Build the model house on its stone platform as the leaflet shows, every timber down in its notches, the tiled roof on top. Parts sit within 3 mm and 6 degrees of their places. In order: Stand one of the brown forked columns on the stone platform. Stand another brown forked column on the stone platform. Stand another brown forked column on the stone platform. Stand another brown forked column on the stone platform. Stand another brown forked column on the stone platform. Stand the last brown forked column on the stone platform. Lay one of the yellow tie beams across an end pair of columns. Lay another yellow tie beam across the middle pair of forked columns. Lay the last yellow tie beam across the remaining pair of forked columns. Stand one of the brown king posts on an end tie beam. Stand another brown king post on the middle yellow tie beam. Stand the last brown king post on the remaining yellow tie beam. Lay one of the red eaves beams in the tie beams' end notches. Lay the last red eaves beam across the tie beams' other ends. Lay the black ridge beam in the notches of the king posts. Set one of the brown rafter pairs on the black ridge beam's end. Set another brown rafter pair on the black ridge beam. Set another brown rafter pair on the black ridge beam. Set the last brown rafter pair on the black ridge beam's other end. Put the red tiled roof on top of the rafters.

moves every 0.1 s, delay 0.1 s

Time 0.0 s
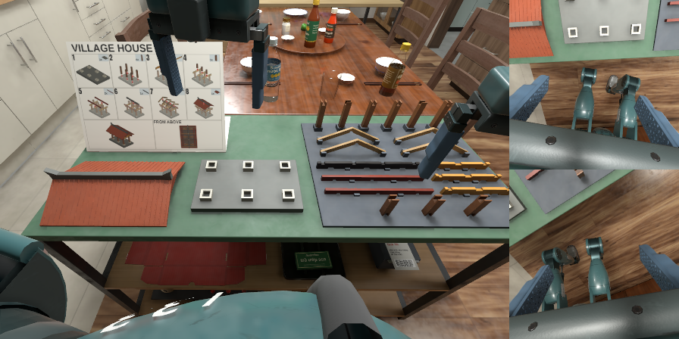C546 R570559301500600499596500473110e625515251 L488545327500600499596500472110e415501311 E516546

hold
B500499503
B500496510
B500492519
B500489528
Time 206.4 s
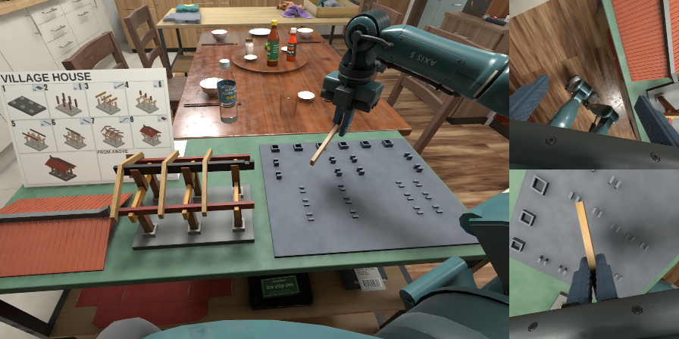C543 R547586371501600500581499441007e600541320 L390560281500600500548500588110e374517208 E474543

R460493483499482500500
R460493483500482500500
R459493484500482500500
R459493484500482500500
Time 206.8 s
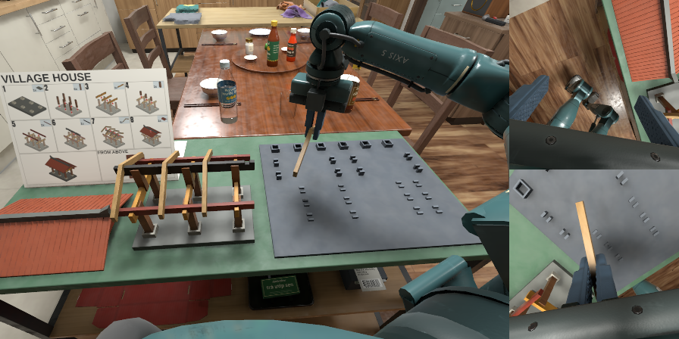C543 R529582364501600500594499466007e592541326 L390560281500600500548500588110e374517209 E474543

R459493484500482500500e475494514 Le501500500
R459493483500482500500
R459494483499482501500
R461498484499483501500
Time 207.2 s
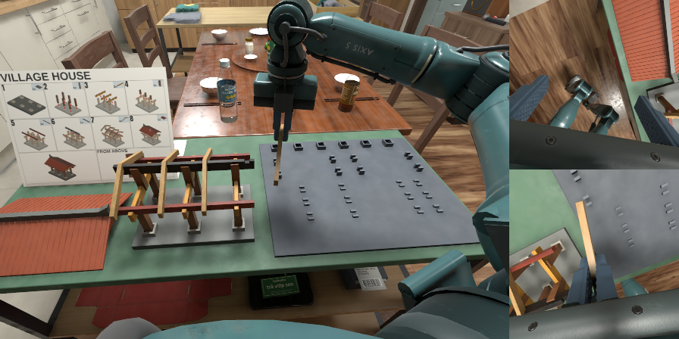C543 R510579356501600500600499493007e580538332 L390559281500600500548500588110e374516208 E474543

R464503486500485500500
R471507489500491500500
R479510492500497500500
R489507496
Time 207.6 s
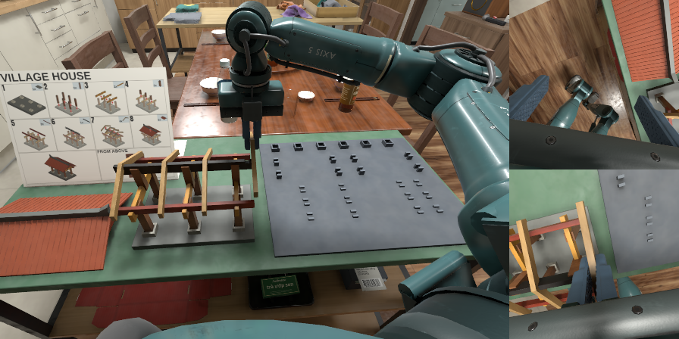C543 R497581351501600500600499508007e569539335 L390559281500600500548500588110e374516208 E474543

hold
R500500499500500501500
hold
hold
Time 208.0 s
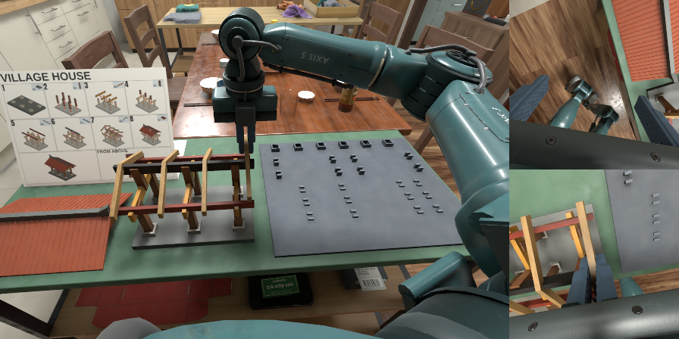C543 R496582350501600500600499508007e569539336 L390559281500600500548500588110e374516208 E474543

R500506500
R500512500
R500512500
R500509500
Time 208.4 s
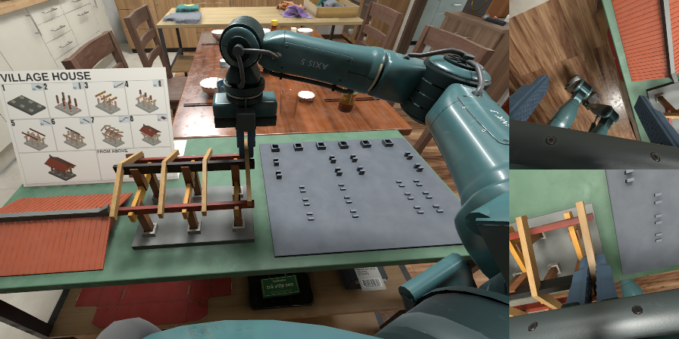C543 R496586350501600500600499508007e569541335 L390559281500600500548500588110e374516208 E474543

R500508500
R500506500
R500505501
R500505501
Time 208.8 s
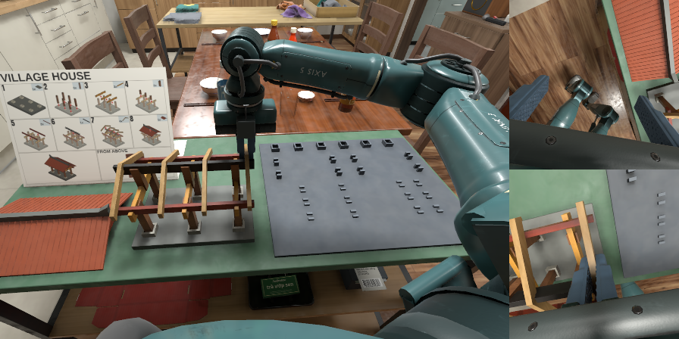C543 R496589350501600500600499508007e569542335 L390559281500600500548500588110e374516208 E474543

R500505500
R500504500
hold
R500501500
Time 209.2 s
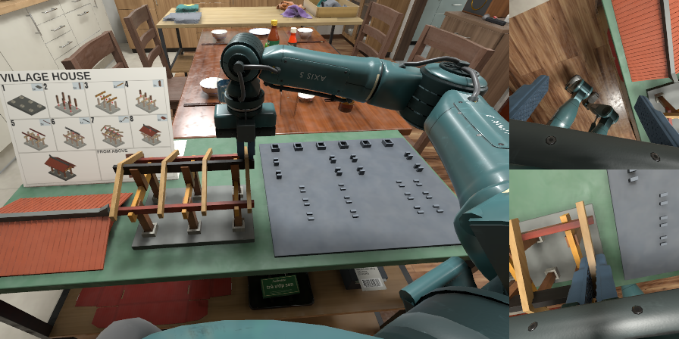C543 R496590350500600500600500508007e569543335 L390559281500600500548500588110e374516208 E474543

hold
hold
R500501500500500500514
hold
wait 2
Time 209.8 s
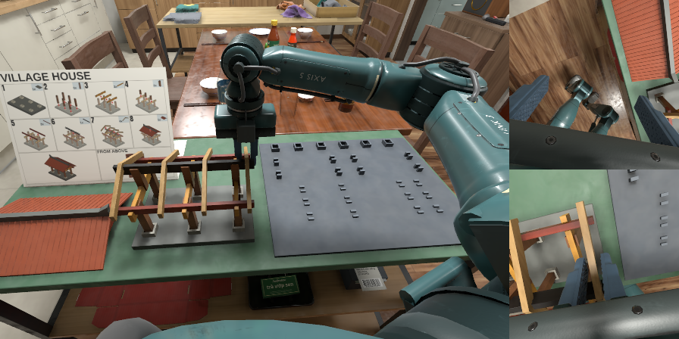C543 R496591350500600500600500508021e569543335 L390559281500600500548500588110e374516208 E474543

hold
hold
R501490500 L499506507500498500460
R501480500 L498514515500496500460
R502473500 L497523524500492500460
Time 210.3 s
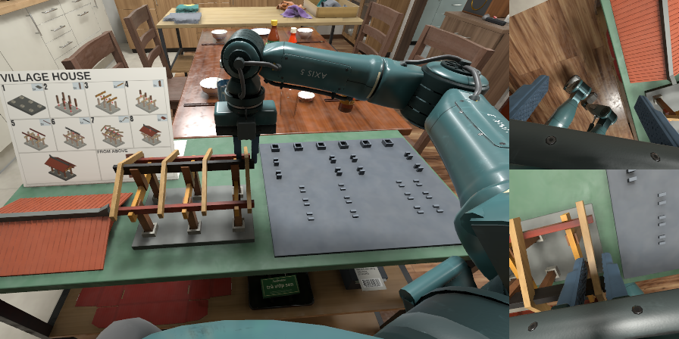C543 R497586350500600500600500508021e569541335 L389562284500600500546500589101e374516211 E474543

R505471500 L496529532500489500460
R515479501500502500500 L495533537500487500460
R526488501500504500500 L494535539501486500460
R538494502500507500500 L494535539501486501460
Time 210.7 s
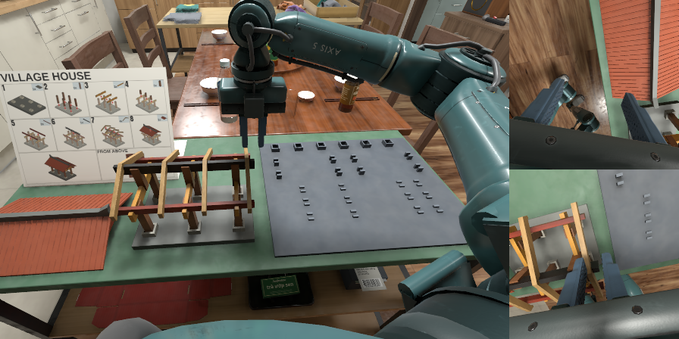C543 R503577351500600500600500505021e575538334 L387576300500600499528501596065e375518226 E474543

R547496502500509500500e540496483 L495535539501486501465
R551497502499509500500 L495535540501485500500
R551497503499509499500 L494534539501486500500
R550497503500508499500 L495533538501487500500
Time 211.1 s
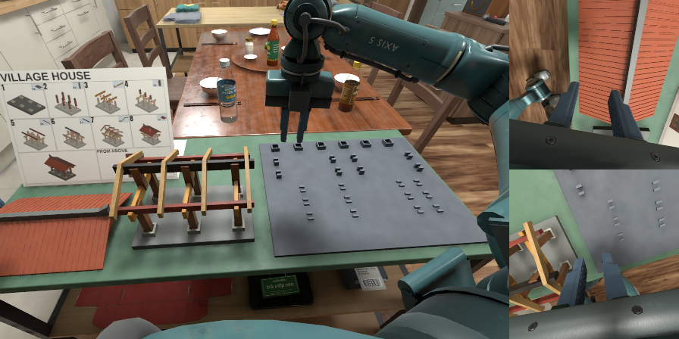C543 R525575352501600500600499491021e593537325 L385592317500600499506501600030e380524243 E474543

R546498502500507500500 L496531535501488500500
R536498502500506500500 L496525527501491501500
R525498501500504499500 L497517519500495501500
R513499500 L498509510
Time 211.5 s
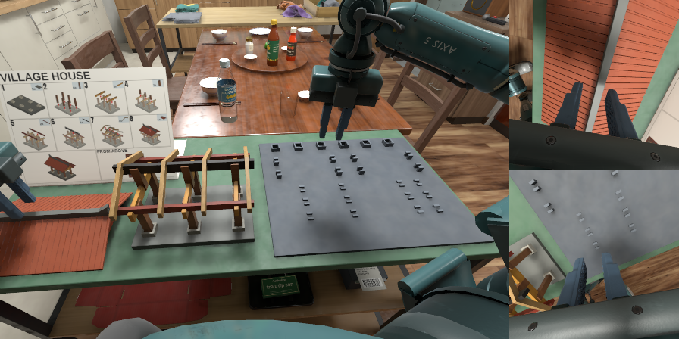C543 R541574353501600500598499482021e604538316 L383603329500600499492501600030e386531256 E474543

hold
L500500501501500500500
R500500500
L500501500
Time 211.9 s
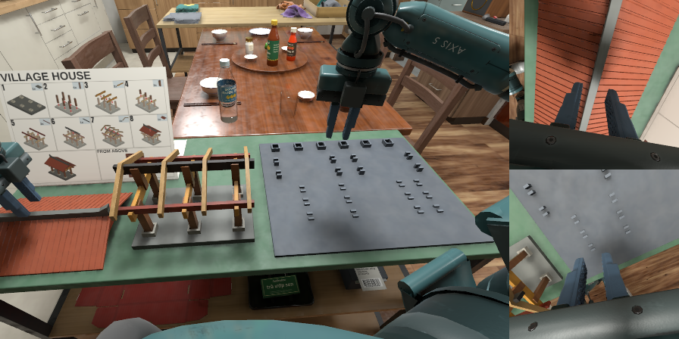C543 R543574353501600500598499482021e605538316 L383604330500600500492500600030e387532257 E474543

L502508501e502500503
L505515501500500499500
L504516501
L501514500
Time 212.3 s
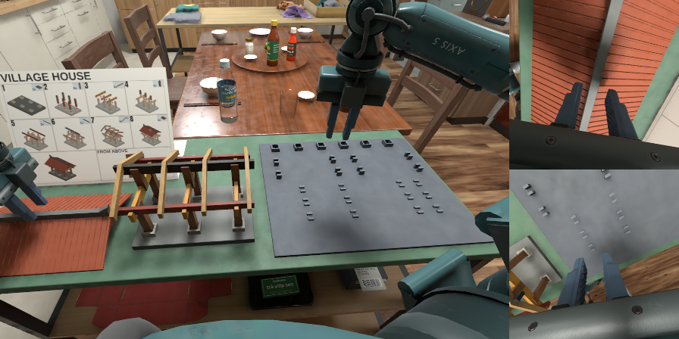C543 R543574353501600500598499482021e605538316 L385609331501600500492500600030e387534258 E474543

L500510500
L499506500
L499503500
L500502500
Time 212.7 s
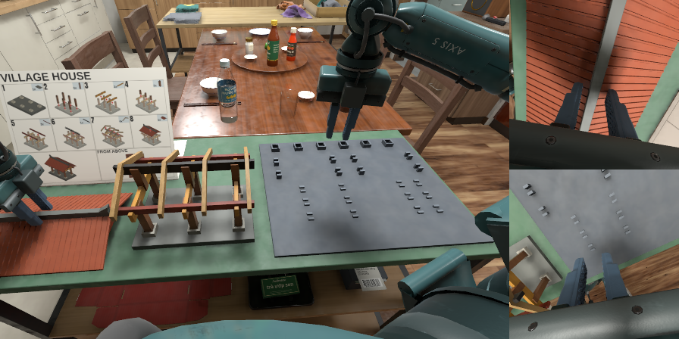C543 R543574353501600500598499482021e605538316 L385612331501600500492500600030e388535258 E474543

hold
L500500500500500500470
hold
hold
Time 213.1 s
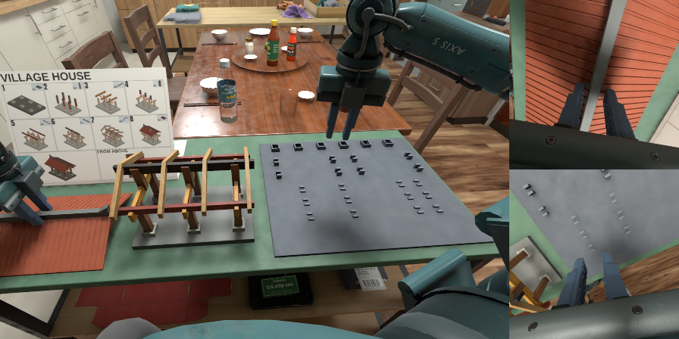C543 R543574353501600500598499482021e605538316 L385612331501600500492500600017e388536258 E474543

hold
hold
hold
L500495500
L500485500
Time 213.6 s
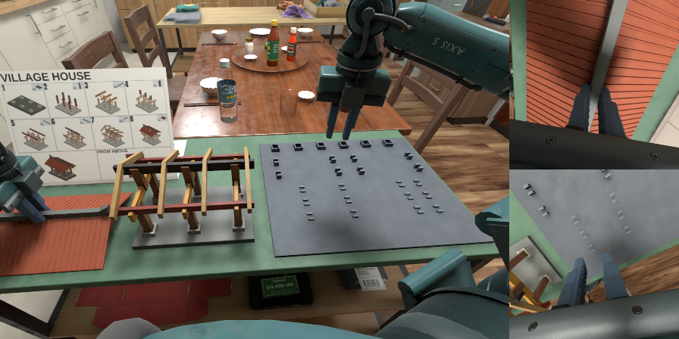C543 R543574353501600500598499482021e605538316 L385612330501600500492500600011e388535258 E474543

R500500500 L500473500
L501464500
L501462500
L501465500
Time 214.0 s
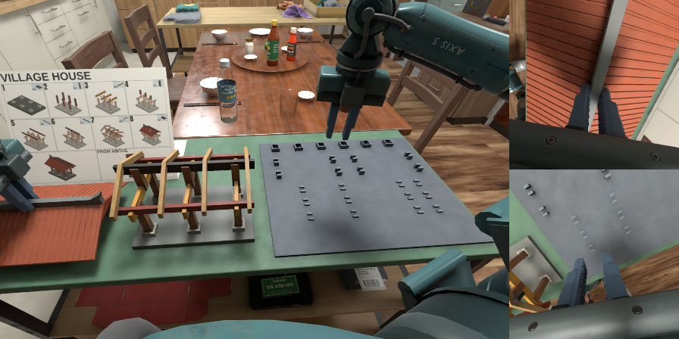C543 R543574353501600500598499482021e605538316 L385598331501600500492500600011e387529256 E474543

L500472500
L500480500
L500488500
L500494500
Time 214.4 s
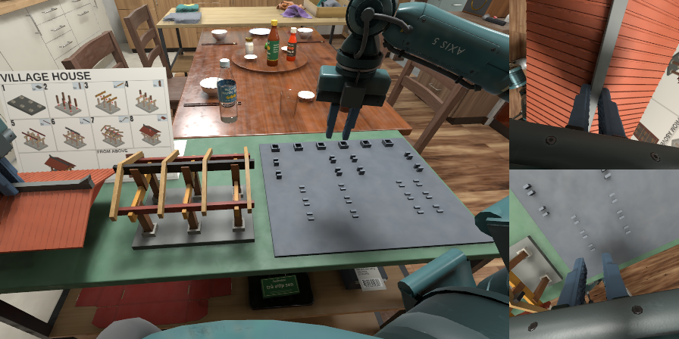C543 R543574353501600500598499482021e605538316 L385589330501600500492500600011e387525256 E474543

hold
hold
L504491500
L509481501
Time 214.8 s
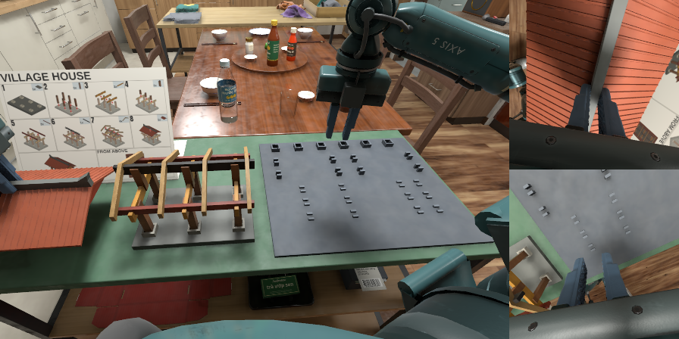C543 R543574353501600500598499482021e605538316 L385587330501600500492500600011e388524255 E474543

L516470502
L520464503
L522464503e510480503
L523470503e510482503
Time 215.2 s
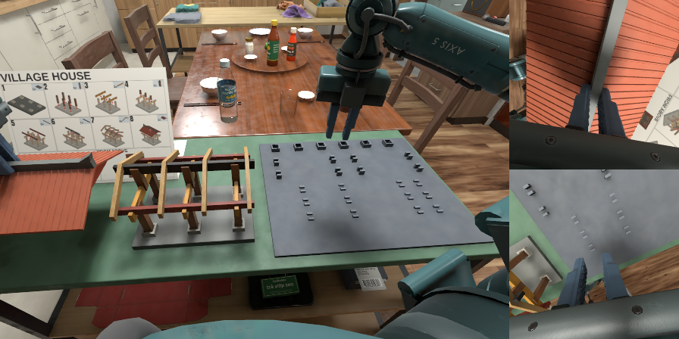C543 R543574353501600500598499482021e605538316 L393573332501600500492500600011e391517256 E474543

L531480504e510488506
L540490506e512491508
L547496507
L550498507
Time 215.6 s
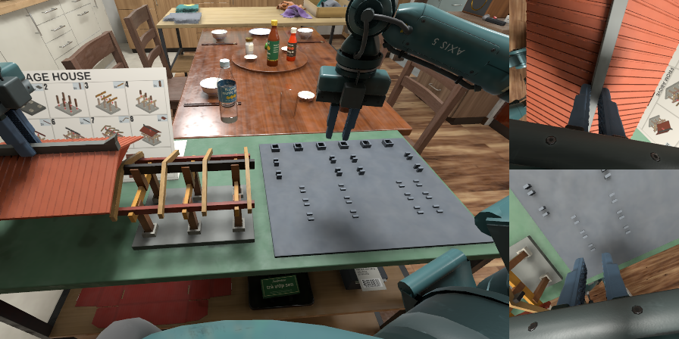C543 R543574353501600500598499482021e605538316 L410568334500600500492500600011e396512260 E474543

L551500507
L552500508
L552500508
L552500507e526496516
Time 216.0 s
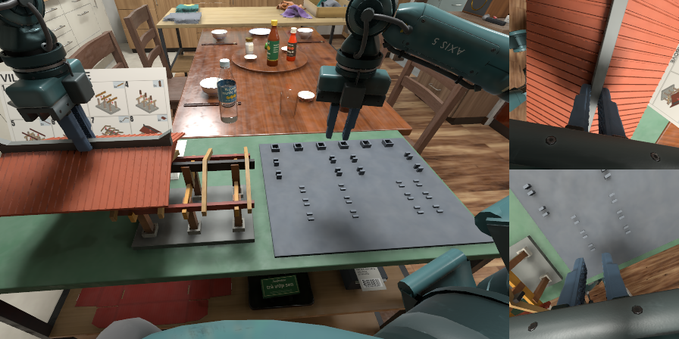C543 R543574353501600500598499482021e605538316 L433568338500600499492501600011e405511268 E474543

L551500507e528496515
L550501507e530499516
L548506507e529503515
L543510507e527505513
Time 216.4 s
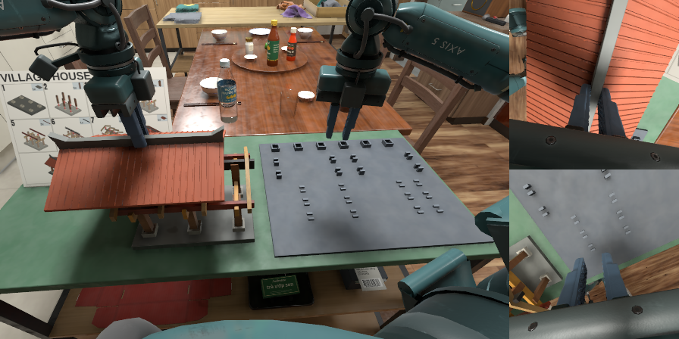C543 R543574353501600500598499482021e605538316 L456569341501600499492501600011e419511275 E474543

L533511505
L523509503
L511504502
L503501500
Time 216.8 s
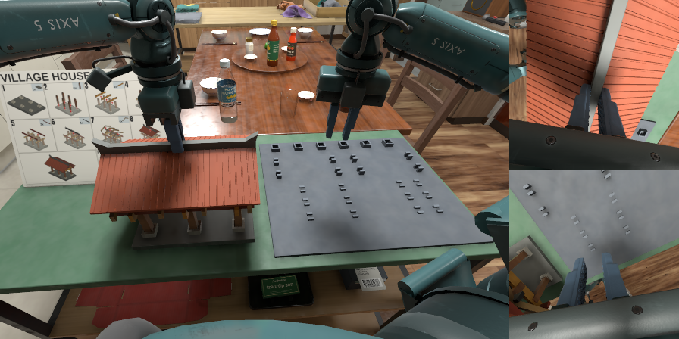C543 R543574353501600500598499482021e605538316 L467573342501600499492501600011e426513279 E474543

R500500500
hold
hold
L499501498
L499503497
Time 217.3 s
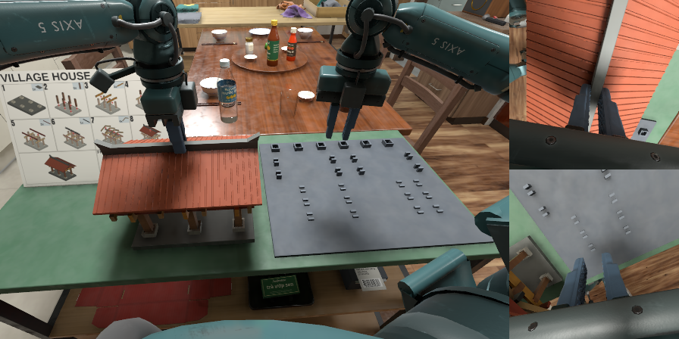C543 R543574353501600500598499482021e605538316 L467574342501600499492501600011e425513279 E474543

L499503498
L500503499
L500504500
L500504500
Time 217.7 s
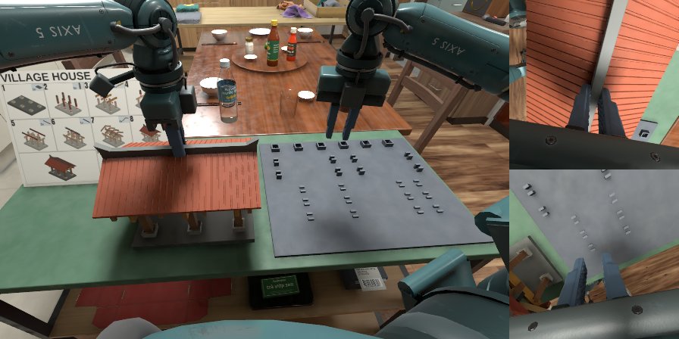C543 R543574353501600500598499482021e605538316 L466576341501600499492501600011e425514279 E474543

L500505500
L500506500
L500506500
L500505500
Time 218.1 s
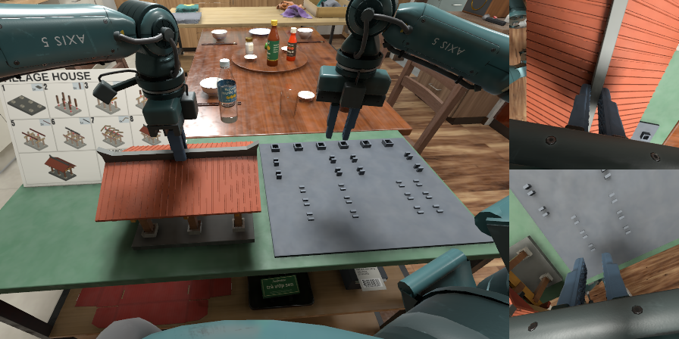C543 R543574353501600500598499482021e605538316 L466578341501600499492501600011e424515279 E474543

hold
L500500500
hold
hold
L500501500500500500513
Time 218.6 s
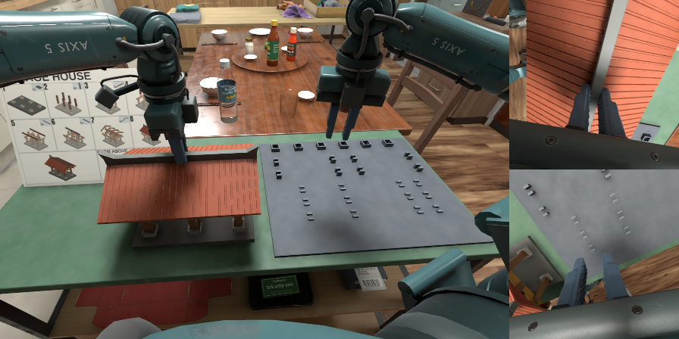C543 R543574353501600500598499482021e605538316 L466579341501600499492501600011e424515279 E474543

hold
hold
hold
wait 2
L500492500
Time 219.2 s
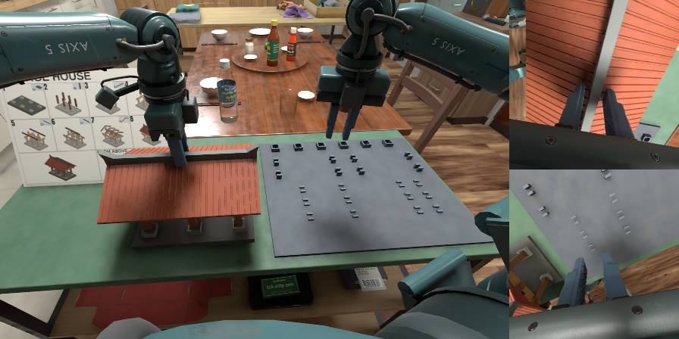C543 R543574353501600500598499482021e605538316 L466580341501600499492501600024e424516279 E474543

L499483499
L495479496
L489479493
L479481487
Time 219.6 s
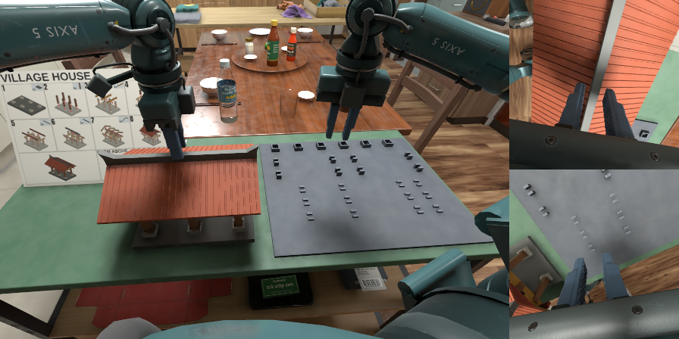C543 R543574353501600500598499482021e605538316 L465572340501600500492500600024e422511277 E474543

L471483482
L466484479e469486477
L464484479e470487475
L466485480e472491476
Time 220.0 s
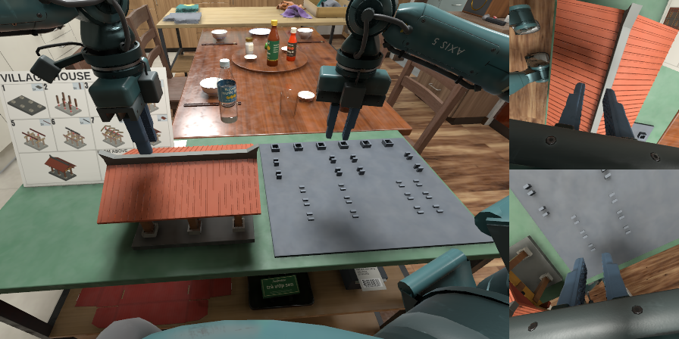C543 R543574353501600500598499482021e605538316 L451565332501600500492500600024e409506267 E474543

L469487481e476494478
L476489485e483495482
L483493490
L491496495
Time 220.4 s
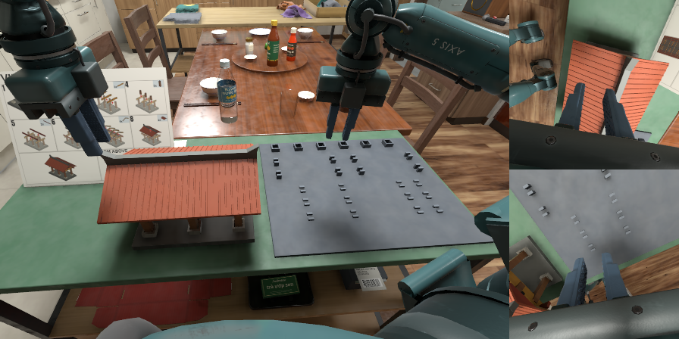C543 R543574353501600500598499482021e605538316 L439559325501600500492500600024e401503259 E474543

hold
hold
hold
hold
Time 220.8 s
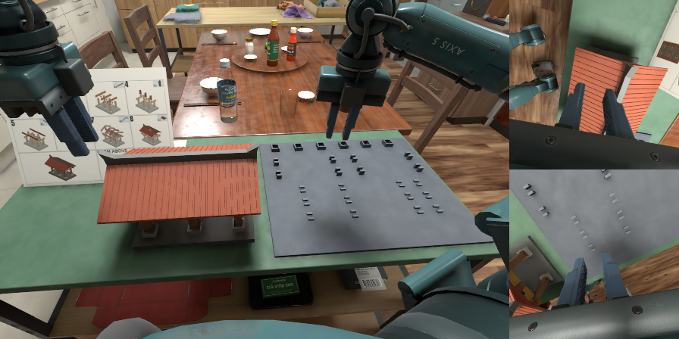C543 R543574353501600500598499482021e605538316 L438559324501600500492500600024e400503258 E474543

hold
hold
hold
hold
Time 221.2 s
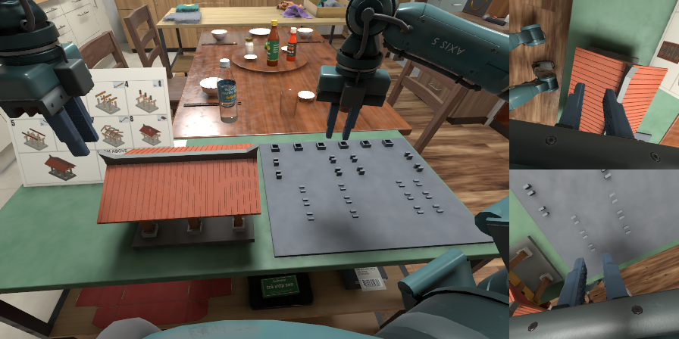C543 R543574353501600500598499482021e605538316 L438559324501600499492501600024e400503258 E474543

hold
hold
hold
hold
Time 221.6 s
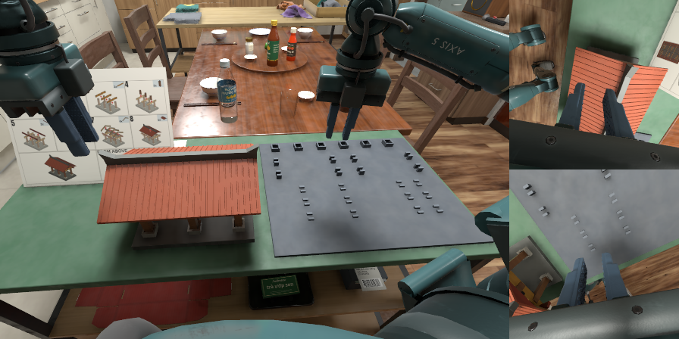C543 R543574353501600500598499482021e605538316 L438559324501600499492501600024e400503258 E474543

done
